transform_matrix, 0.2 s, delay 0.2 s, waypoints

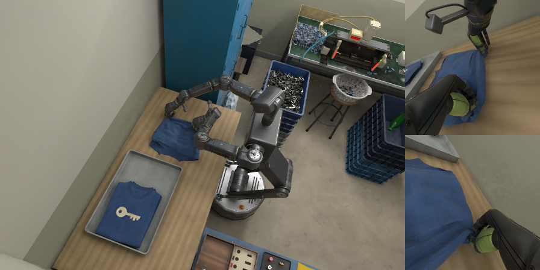R 656 -100 829, 0 0 -100, 84 54 0, 1, tips 15 41 123, 16 59 126, 4 56 126, -13 49 121, -28 50 110. L 450 -90 832, 8 -13 -99, -88 -47 -1, 0, tips 17 -47 122, 17 -60 126, 4 -55 125, -13 -51 121, -27 -52 109. Base. Camera 234 1026 2490, 8 -53 -84, -95 -28 9
right matrix: -0.540 0.842 0.005 0.656 0.842 0.540 -0.002 -0.100 -0.004 0.003 -1.000 0.829; gripper: 0.001; thumb: 0.015 0.041 0.123; index: 0.016 0.059 0.126; middle: 0.004 0.056 0.126; ring: -0.013 0.049 0.121; little: -0.028 0.050 0.110
left matrix: 0.461 -0.884 0.076 0.450 -0.874 -0.467 -0.130 -0.090 0.150 -0.006 -0.989 0.832; gripper: 0.000; thumb: 0.017 -0.047 0.122; index: 0.017 -0.060 0.126; middle: 0.004 -0.055 0.125; ring: -0.013 -0.051 0.121; little: -0.027 -0.052 0.109
base: 0.000 0.000 0.000

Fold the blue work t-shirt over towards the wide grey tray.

right matrix: -0.538 0.843 0.001 0.657 0.843 0.538 0.006 -0.081 0.004 0.004 -1.000 0.827; gripper: 0.000; thumb: 0.019 0.072 0.107; index: 0.019 0.037 0.117; middle: 0.004 0.044 0.121; little: -0.028 0.051 0.110
left matrix: 0.461 -0.885 0.067 0.451 -0.877 -0.466 -0.118 -0.071 0.136 -0.004 -0.991 0.830; thumb: 0.019 -0.070 0.108; index: 0.020 -0.038 0.118; middle: 0.005 -0.048 0.121
